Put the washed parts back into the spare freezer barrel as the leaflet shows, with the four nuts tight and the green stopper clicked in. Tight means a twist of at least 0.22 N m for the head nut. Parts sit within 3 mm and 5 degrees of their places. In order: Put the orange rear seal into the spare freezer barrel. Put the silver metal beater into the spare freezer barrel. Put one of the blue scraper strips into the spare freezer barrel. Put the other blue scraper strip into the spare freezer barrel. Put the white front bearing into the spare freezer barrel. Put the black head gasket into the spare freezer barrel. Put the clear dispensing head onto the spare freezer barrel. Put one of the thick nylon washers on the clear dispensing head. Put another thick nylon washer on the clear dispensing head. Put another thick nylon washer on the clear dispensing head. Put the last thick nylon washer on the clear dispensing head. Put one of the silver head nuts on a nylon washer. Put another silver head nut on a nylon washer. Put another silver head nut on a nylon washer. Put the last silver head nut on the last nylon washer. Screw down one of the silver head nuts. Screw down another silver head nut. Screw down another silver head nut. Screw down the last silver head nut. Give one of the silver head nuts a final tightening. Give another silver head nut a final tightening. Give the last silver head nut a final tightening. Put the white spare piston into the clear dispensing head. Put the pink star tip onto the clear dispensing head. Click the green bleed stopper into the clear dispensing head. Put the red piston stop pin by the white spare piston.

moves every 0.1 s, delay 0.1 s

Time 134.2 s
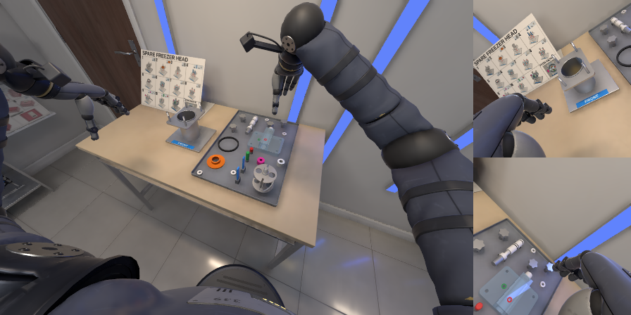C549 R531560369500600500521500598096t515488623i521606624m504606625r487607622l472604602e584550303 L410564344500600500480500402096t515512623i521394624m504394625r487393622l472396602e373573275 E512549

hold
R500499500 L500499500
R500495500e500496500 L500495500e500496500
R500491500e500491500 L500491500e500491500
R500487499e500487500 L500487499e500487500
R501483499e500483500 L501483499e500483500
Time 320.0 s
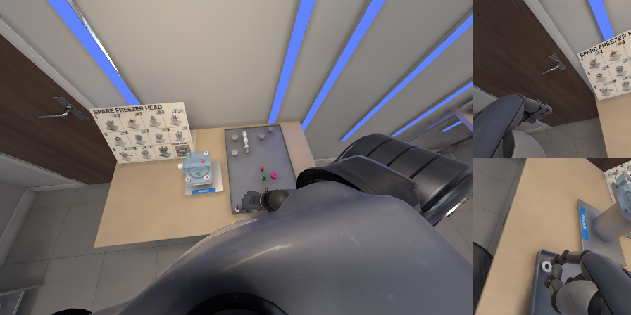C562 R518683284513599496405514527000t532578595i529610621m505540564r491538558l478538554e608600276 L359560261500600500549500413096t515512623i521394624m504394625r487393622l472396602e376569185 E471562

R499513500
R500509501
R502505504
R505502508
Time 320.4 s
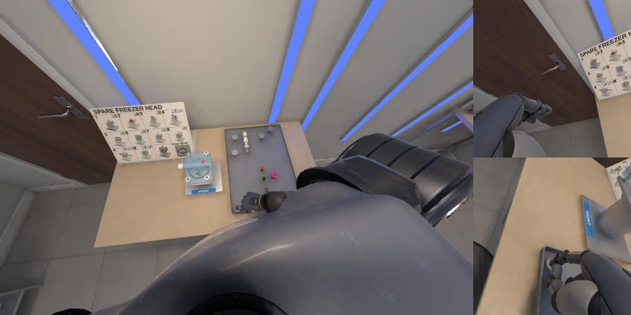C562 R517687284512599496405513527000t532578595i529611621m505540564r491538558l478538554e607602276 L359560261500600500549500413096t515512623i521394624m504394625r487393622l472396602e376569185 E471562

R507502512
R508501513
R508501513i499498501
R506501511i499497501
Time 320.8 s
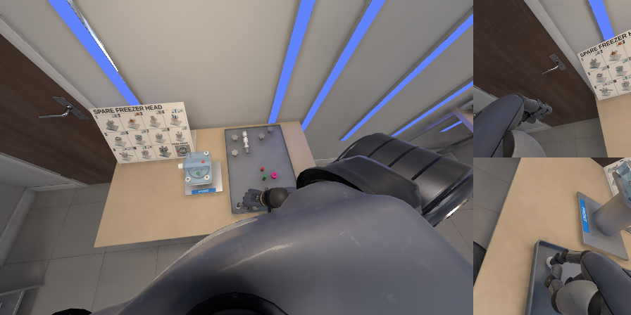C562 R520687289512599496405513527000t532578595i530612621m505540564r491538558l478538554e608599280 L359560261500600500549500413096t515512623i521394624m504394625r487393622l472396602e376569185 E471562

R504498506
R502494502
R500492501
R500493501i500501500
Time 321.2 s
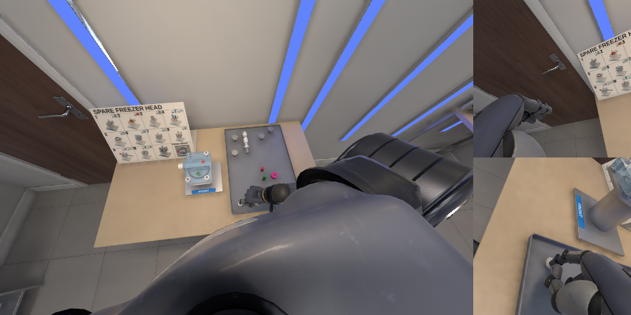C562 R521686291513599496405513527000t532578595i529609622m505540564r491538558l478538554e609598281 L359560261500600500549500413096t515512623i521394624m504394625r487393622l472396602e376569185 E471562

R500495500
hold
hold
hold
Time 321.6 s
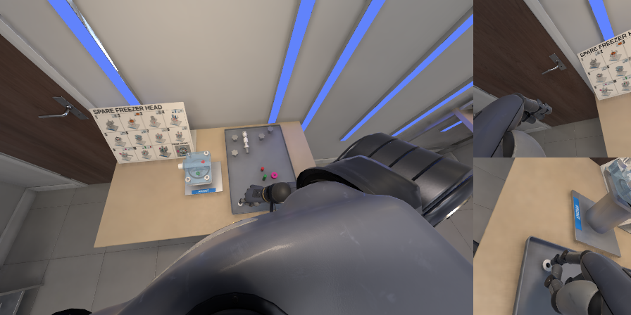C562 R521684291513599496405514527000t532578595i529610622m505540564r491538558l478538554e610598282 L359560261500600500549500413096t515512623i521394624m504394625r487393622l472396602e376569185 E471562

R500494500
R500487500
R501483500
R500483500
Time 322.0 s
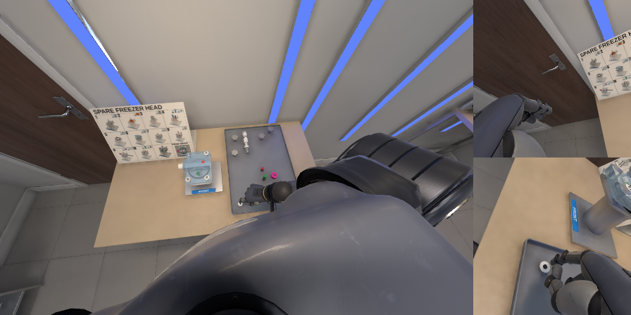C562 R521678291513599496405514527000t532578595i529610622m505540564r491538558l478538554e611595283 L359560261500600500549500413096t515512623i521394624m504394625r487393622l472396602e376569185 E471562

R500489500
hold
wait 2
Rt500498502i499500500
Rt499484517i496499501m500501502r500500501
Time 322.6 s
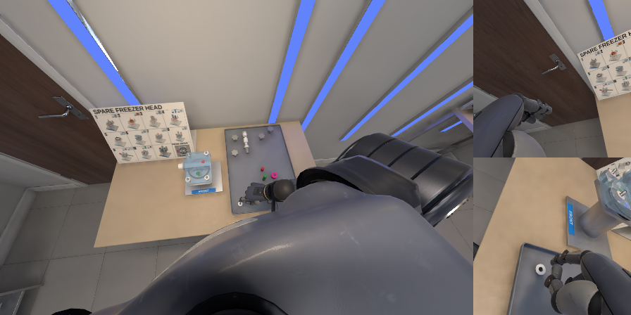C562 R521677291513599496405514527000t532578596i528610622m505540564r491538558l478538554e612594283 L359560261500600500549500413096t515512623i521394624m504394625r487393622l472396602e376569185 E471562

Rt494456530i491498502m501501505r500500502l500500501
Rt488430528i490496502m501502507r500500503l501500502
Rt486429514i491496501m501501506r500502506l500501504
Rt488447501m500502505
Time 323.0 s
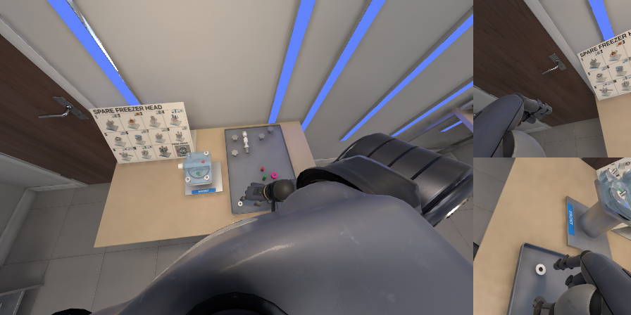C562 R521677291513599496405514527043t522516627i518607623m506542571r491538562l479538556e612594283 L359560261500600500549500413096t515512623i521394624m504394625r487393622l472396602e376569185 E471562

Ri497499500m500502504l500501503
Rr499501502
hold
Rt499498500
